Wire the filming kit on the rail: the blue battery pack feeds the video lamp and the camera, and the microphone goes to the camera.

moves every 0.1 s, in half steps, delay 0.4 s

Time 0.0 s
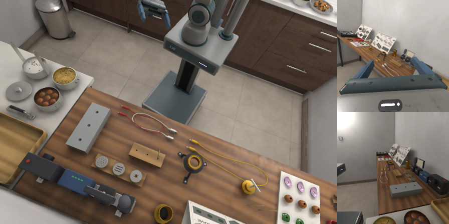C561 R508636429522507403410464477110e537554484

hold
B505500500
B518500500
B534500500
B548500500
B554500499
B553500499
B544500499
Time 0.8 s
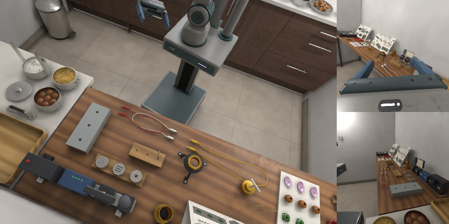C561 R507635428522507403410464477110e535554481

B529500500
hold
hold
hold
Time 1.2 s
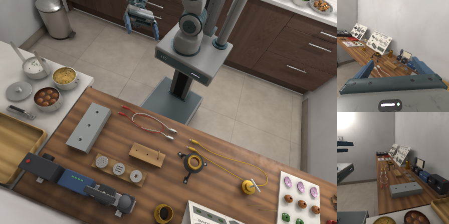C561 R494636407522507403410464477110e525554464

hold
hold
hold
R485504489501508496460
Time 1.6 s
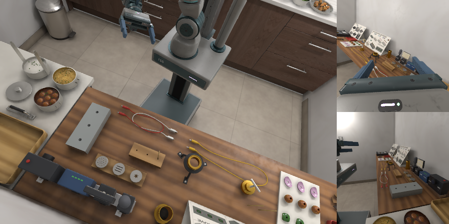C561 R492636404522507403410464477110e521554458

R465512474505516491460
R446518461509524486460
R435522455510530482480
R430522451511534480500
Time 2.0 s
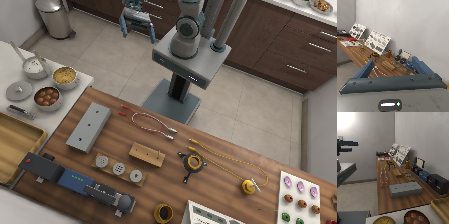C561 R492636404522507403410464477108e521554458

R428524451511534480500
R428524451510534482500
R429526453510534482500
R430526456512536483500
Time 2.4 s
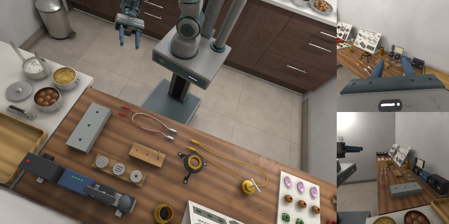C561 R481640395506511401404475492050e518554456

R432528457512536483500
R437530456510536482500
R438530458509536484500
R441530462511536487500
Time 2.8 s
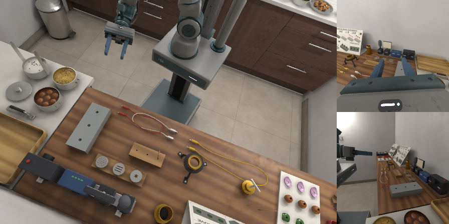C561 R466645385485519403402488513050e515555453

R445532463510538489500
R450536467510538489500
R454538468510538489500
R461536472508536490500
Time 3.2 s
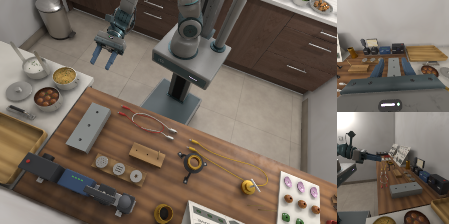C561 R453651376465528411407497536050e512556448

R468534477507532492500e490512446
R478536484506526494500e506510426
R487534489506520494500e523508411
R494524494506514496500e539508408
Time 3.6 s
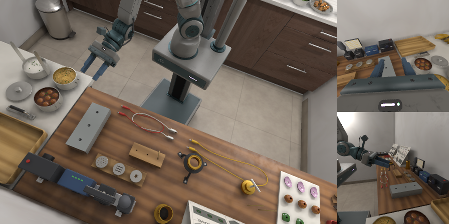C561 R443658369446537424419501558050e509558442

R493506496503510499500e552506412
R493502496500510500500e554510413
R493514496501512496500e548520411
R493520496503512497500e549528409
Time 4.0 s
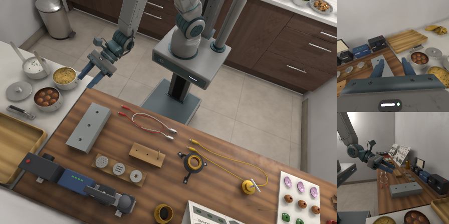C561 R439665366437543436430502571050e509560428

R494508494502510501500e559532410
R494508492503514499500e578548391
R495516490505522497500e603578366
R494526485505528497500e616606359
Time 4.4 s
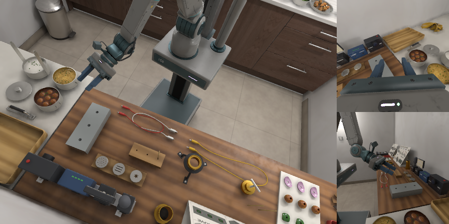C561 R438667365433545441435503576050e519563410

R499532483505532497500e620624373
R504538487506536496500e613624400
R514542490504540495500e604612429
R523546493504540495500e590592456
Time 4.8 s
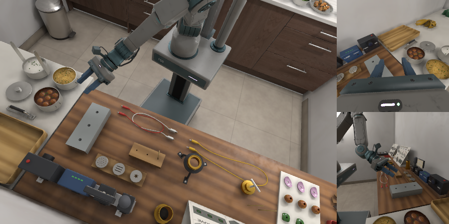C561 R437669364429547448442502581050e534573388

R534546494504540495500e578572475
R541548497502540494500e568554487
R550548495502540494500e559540494
R558554498502540494500
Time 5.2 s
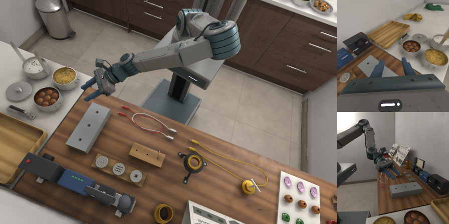C561 R439677360419551470466501594050e557596368

R566556499502540494500
R576560500502540494500e530510506
R585562499501538496500e521500507
R588562502501536498500e509494505
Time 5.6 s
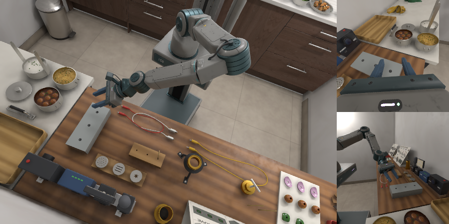C561 R448686359416554493493501600050e571608364

R577554502501530498500e497490503
R561542501501524498500e489490501
R535524501501514498500
R515510501
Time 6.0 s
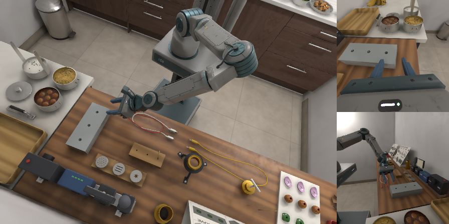C561 R461697359419557514517500599050e578611365

hold
hold
hold
R500500500
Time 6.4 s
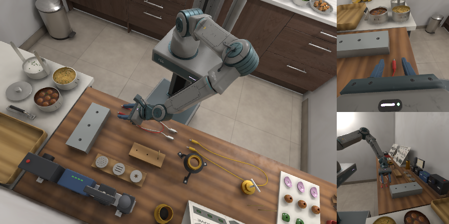C561 R475706359423557528534500594050e578610366

R500502500500500500470
R497506501
R495510503e487500496
R495510503
R495510503498502499500
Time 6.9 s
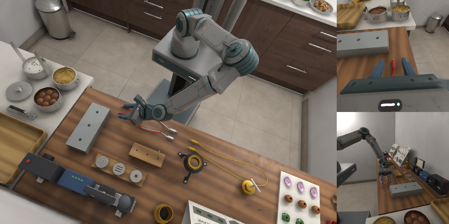C561 R475706359423557528534500594050e577610366

R497512501e487502496
R497512501e485500495
R496510501e487502496
R498510499e493506496
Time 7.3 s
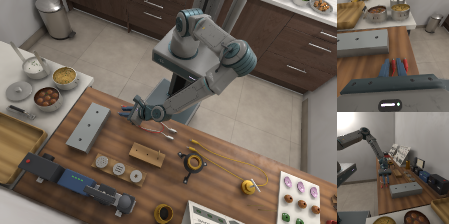C561 R474708359423557528534500594020e576610365

R500512500e489502496
R500512500e489502496
R499510502e491502497
R500508500e491500497
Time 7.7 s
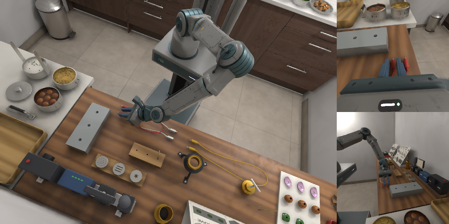C561 R473711360423558528535500594020e573610364

R500506500
R500506500
R500508500
R500500500
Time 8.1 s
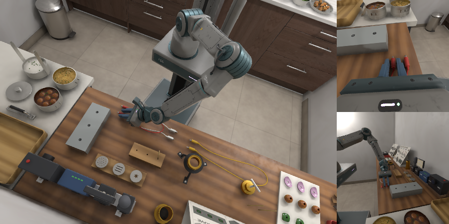C561 R473713360423558528534500594020e571611363

hold
hold
hold
hold
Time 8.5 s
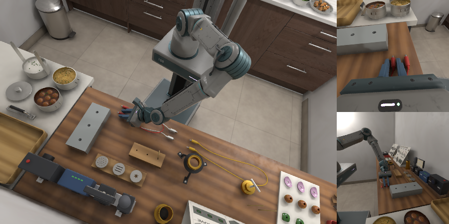C561 R473714359423557528534500594020e571611363

hold
R499500502500500500494
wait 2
R500500500
R500500500500500500486
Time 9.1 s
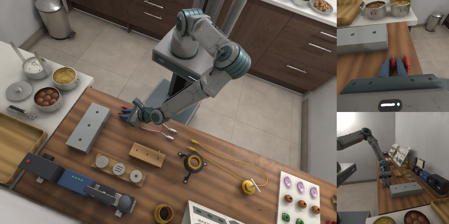C561 R473714359423558528534500594020e571611363

hold
hold
hold
R499492496500490500500
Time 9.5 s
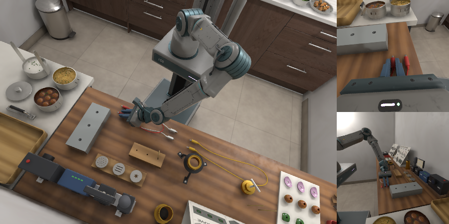C561 R473714360423558528534500594012e571611363

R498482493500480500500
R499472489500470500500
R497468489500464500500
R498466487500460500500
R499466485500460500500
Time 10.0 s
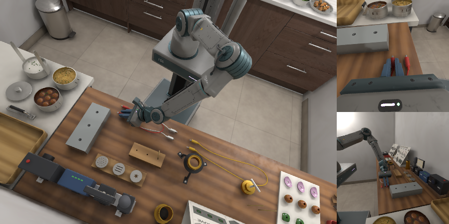C561 R473713359422558525530500595011e572611363

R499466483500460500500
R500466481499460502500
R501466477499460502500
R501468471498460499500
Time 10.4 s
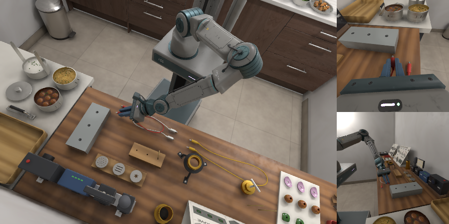C561 R473706356419558504505500600012e584613367

R502472463498460499500
R502474456498460499500
R504478442499458502500
R503482427499458502500
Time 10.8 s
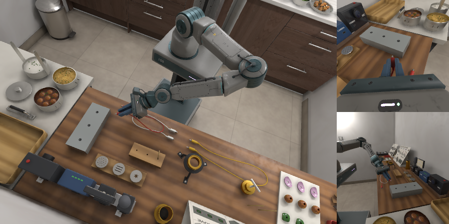C561 R473700353420557484480500598012e601631371

R503490408500458500500
R504496394498460499500e467520479
R504498387498460499500e461520477
R505498388498460499500e453522476
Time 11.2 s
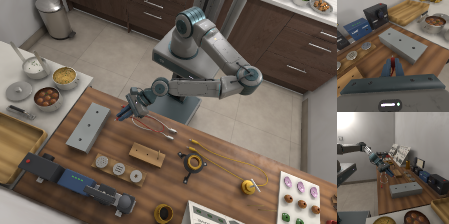C561 R474694342429557459450500587011e603645371

R505494388498460499500e449514475
R505498388500458500500e447510474
R505500388500460500500e441510474
R506506392498462499500e440510476
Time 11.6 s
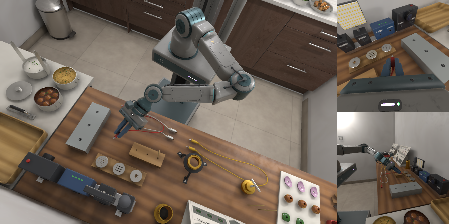C561 R475693320443558441428500569011e596650367

R502528412498470499500e445522482
R497548434498480499500e454530487
R492546453e466528493
R490532467e476522496
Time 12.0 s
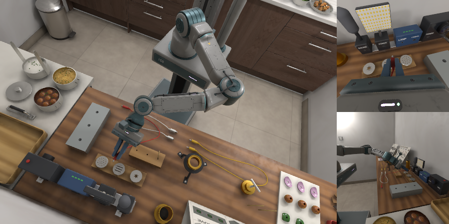C561 R477693297462558428411499546011e586652362

R493514483e488508498
hold
hold
hold
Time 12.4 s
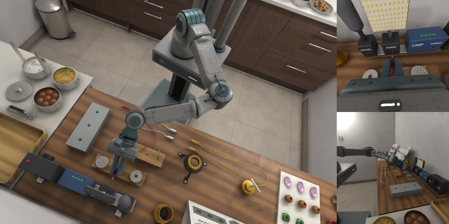C561 R476701284472558423406500535011e576657359

R498500499
R499502496
R499502491
R499504489
R497502491
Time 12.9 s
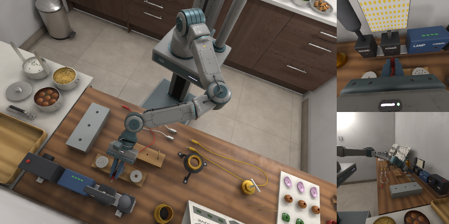C561 R476702283472557423406500535011e574658359

R497502491
R497500491
R497500491
R495498490
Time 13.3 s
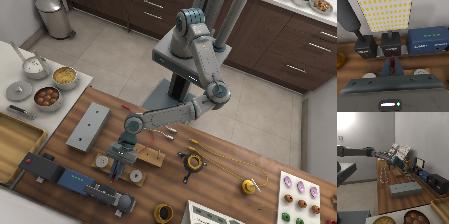C561 R476703281472558423406500535011e574658358

R495498490
R497500491
R495500490
R494498487e494508500
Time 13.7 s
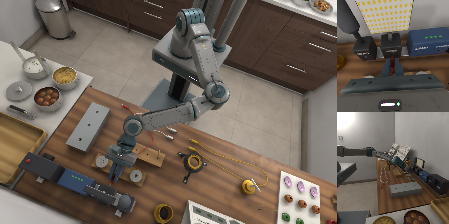C561 R475703280472558423406500535011e572658358

R494498485e492508499
R492500485e494506500
R493500483e489498496
R491500482e489498496
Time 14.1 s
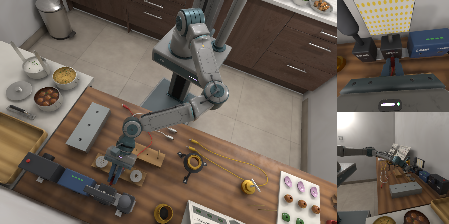C561 R474703278472558424406500535011e571657358

R492500485e494504500
R492500480e492504499
R499502497500500500500
R499502497497500501500
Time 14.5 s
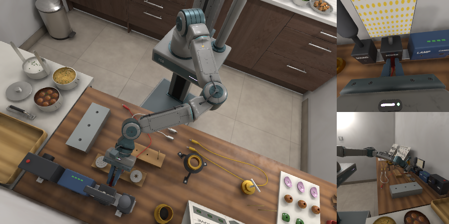C561 R474703277472558424406500535011e570658357

hold
hold
hold
hold
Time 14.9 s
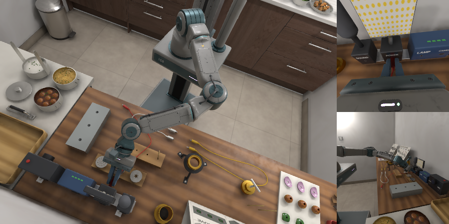C561 R474703277472559424406501535011e569657357

R498500499497500501500
R499500502
R499500504
hold
hold
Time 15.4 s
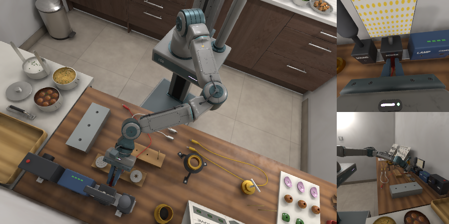C561 R474703277472558424406500535011e570657357

R499500504500502500511
hold
hold
hold
R503488505
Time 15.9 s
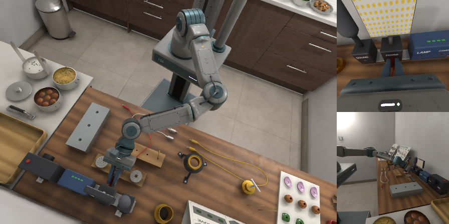C561 R474703277472557423406500534011e570658357

R506468515
R512444527500498500500e521466501
R516422541e530458504
R528426549499490504508e535466508
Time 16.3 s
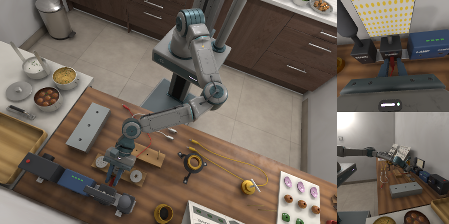C561 R474703277471557423406500535022e570658358

R542448552497476508500e530486510
R551482550497466509500e525510508
R549498548494464511500e515522507
R552508547494462511500e513510504
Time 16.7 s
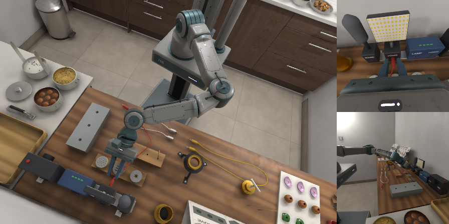C561 R476691283472557423406500534022e575652358

R553502545494462511500e502476501
R552508547495462509500e497458497
R553508545495462509500
R552510547497462509500
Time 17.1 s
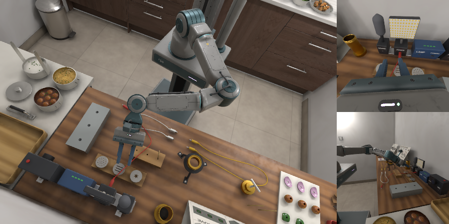C561 R486687294486553416401494512030e580652360

R554508547496462511500
R554508547494462511500e472412495
R554508547494462511500e464388494
R554502547495460509500e465412497
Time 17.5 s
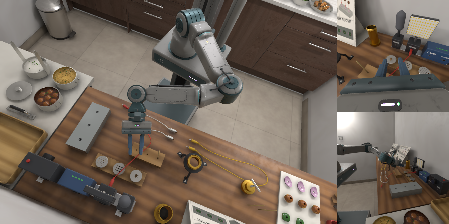C561 R497688303505550413402487487030e581647360

R553512551497462509500e475460498
R553510549495462509500e475462498
R553510551494462511500e475464500
R551512550496460511500e475466500
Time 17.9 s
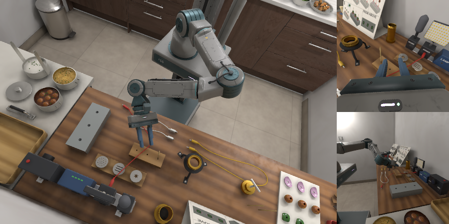C561 R507689313523547415410478463030e578635359

R551518550496462511500e477472501
R553524551497462509500e477476501
R552530553495462509500e475482498
R550538552494462511500e473490498
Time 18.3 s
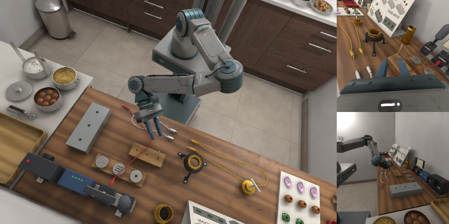C561 R518691323541547422424470442030e574627359

R548550552496462511500e476496496
R545552549497466509500e476500496
R536542539497472508500e478498497
R522526524498482506500e484496499
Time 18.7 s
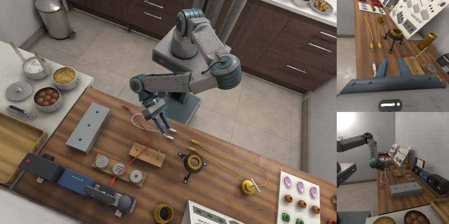C561 R528696334557548433444463426030e569621359

R509512511499490502500e490498499
R503504503
hold
hold
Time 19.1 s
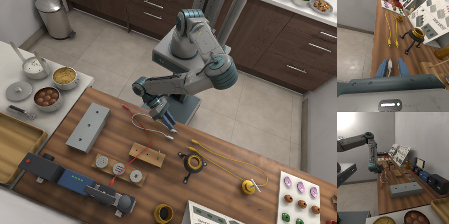C561 R536705343567550445463458417030e564621359

R504508499502500501488e500498500
R507518498e492496499
R507520498e485496499
R504518499499498502500e485494499
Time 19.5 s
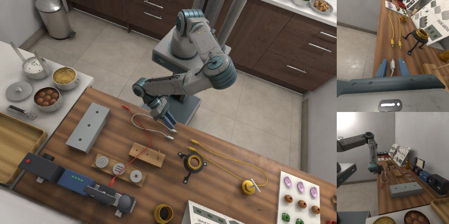C561 R537706343568550446465458416030e563620358

R504516501e485494499
R502516501e484496499
R500512500e481494500
R499510497e480490502
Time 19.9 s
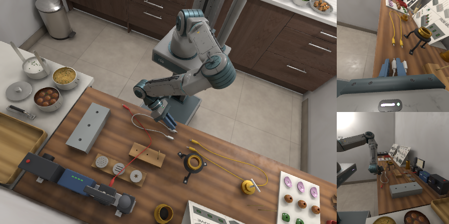C561 R538709343568551447465458416018e562620358

R496510492e480488502
R495510490e482488503
R494510487e482488503
R494512487e484490503
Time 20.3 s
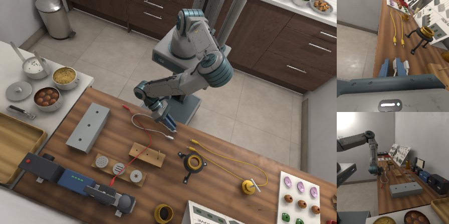C561 R539711343568550447467457416019e558618358

R495514490508500501500
R498512493513500498500
R497506491521500492500
R496506488531500489500
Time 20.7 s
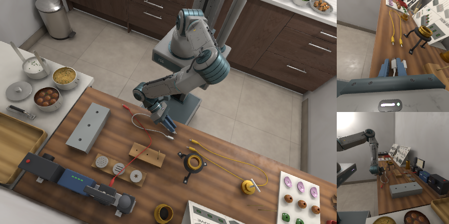C561 R538711341568550446466456417020e554615359

R497504491536500487500
R498500493536500487500e503502499
R497498497536500487500
R499498497531500489500
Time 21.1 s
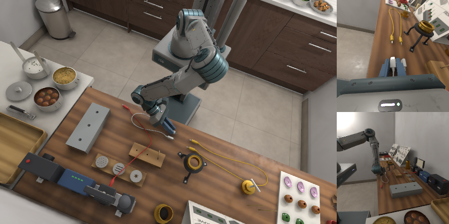C561 R537713339571552452465468412019e552614359

R498500499519500494500
hold
hold
R500500500500500500497
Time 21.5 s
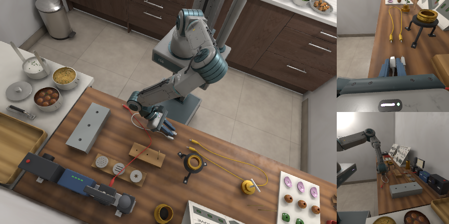C561 R537713338576556467463494407019e552615359

hold
hold
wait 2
R500504500
R499510497
